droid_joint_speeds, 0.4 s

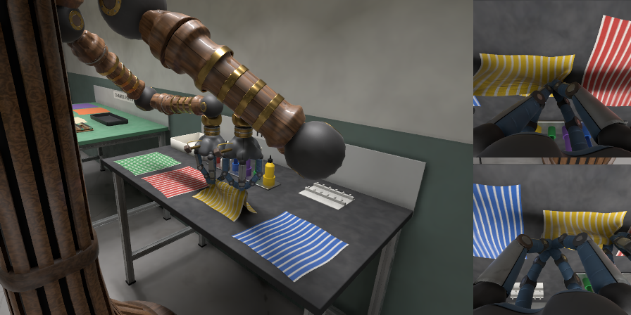R joints 70 58 -112 132 52 -96 22, 442 -208 109, 0 1 -100, 71 70 0, 0, tips 0 -10 175, 12 -1 171, -1 3 171, -14 0 173. L joints 28 53 -102 116 51 -96 44, 447 -46 80, 0 0 -100, -70 71 0, 13, tips 0 11 182, 4 -2 181, 0 -21 181, -16 -1 181. Torso joints 463. Base. Camera -211 -835 529, 67 67 -33, 71 -70 2

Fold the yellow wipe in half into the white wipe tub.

[0.00, 0.00, 0.00, 0.00, 0.00, 0.00, 0.00, 1.00, 0.000, 0.000, 0.000, 0.000, 0.000, 0.000, 0.000, 0.000, 0.000, 0.000, 0.000, 0.000, -0.02, 0.02, 0.06, 0.05, 0.05, -0.07, 0.02, 1.00, 0.000, 0.000, 0.000, 0.000, 0.000, 0.000, 0.000, 0.000, 0.000, 0.000, 0.000, 0.000, 0.000, 0.000, 0.000, 0.000]
